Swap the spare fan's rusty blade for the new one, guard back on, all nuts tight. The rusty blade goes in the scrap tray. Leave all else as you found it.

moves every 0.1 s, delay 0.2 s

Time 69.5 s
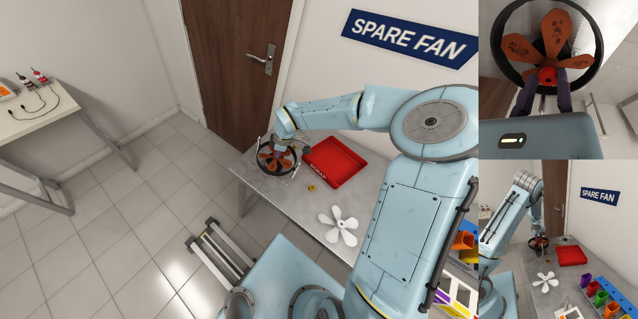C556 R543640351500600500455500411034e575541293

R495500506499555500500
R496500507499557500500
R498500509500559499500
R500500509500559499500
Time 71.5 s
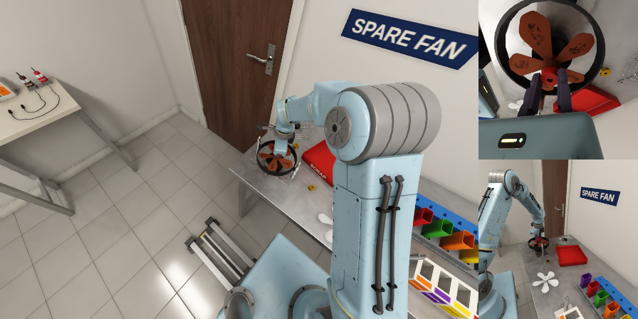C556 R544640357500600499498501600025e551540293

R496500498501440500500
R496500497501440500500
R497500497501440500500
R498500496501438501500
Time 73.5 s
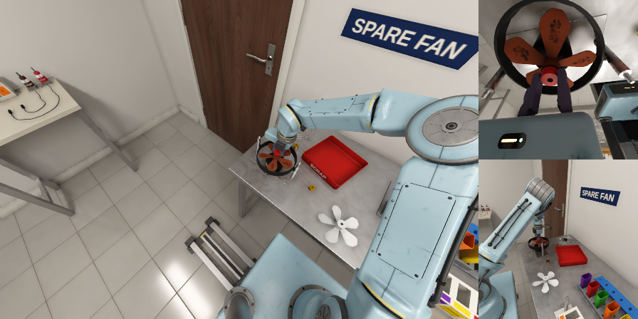C556 R548640353501600500591499459025e589549296

hold
hold
R501500498499499501510
R503501498499503501509
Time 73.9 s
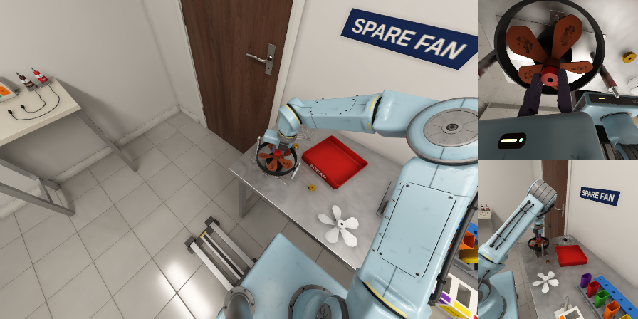C556 R548640353501600501594499465025e590550296

R501501497500521501500e485486494
R498500495500541500500e465475490
R494498495500550500500e465478490
R495499496500551500500e476487494
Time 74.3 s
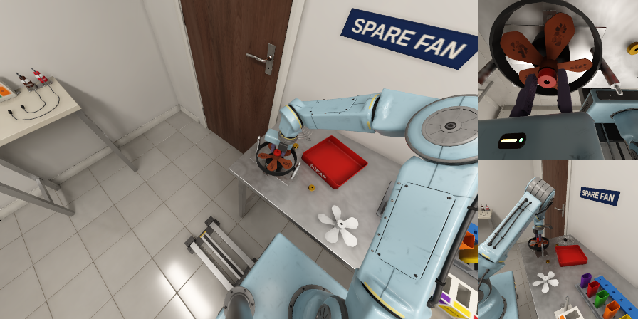C556 R548640352500600500572500430034e584544294

R495500497500552500500e481491496
R492499497500553500500e481493497
R492500499500553499500
R492500501500555499500
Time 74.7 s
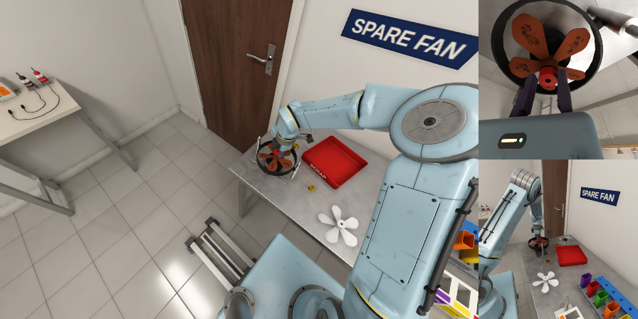C556 R545640350500600500511500401034e574540292

R492500503500556500500
R493500505500557500500
R494500506499557500500
R495500507499558500500
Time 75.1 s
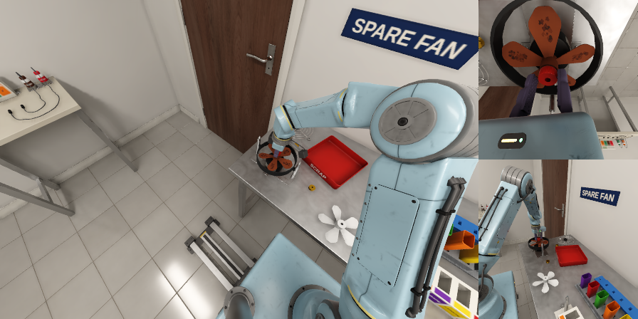C556 R541640352500600500426500433034e564538291

R497500508500559500500
R498500508500559500500
R500500508499559500500
R503500508499560500500
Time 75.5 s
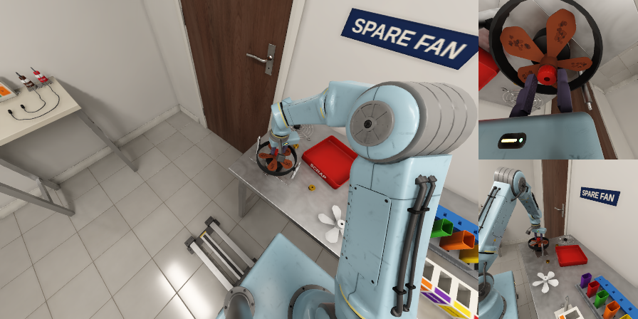C556 R540640355500600500401500515034e556539292

R504500507500559500500
R505500506500558500500
R507500505499559500500
R508500503499559500500
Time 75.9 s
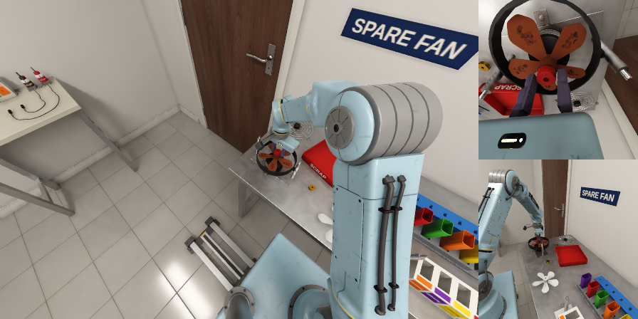C556 R542640358500600500441500581034e548540292

R508500502500557500500
R506500500500547500500
R505501499500535500466
R502500498500518500500
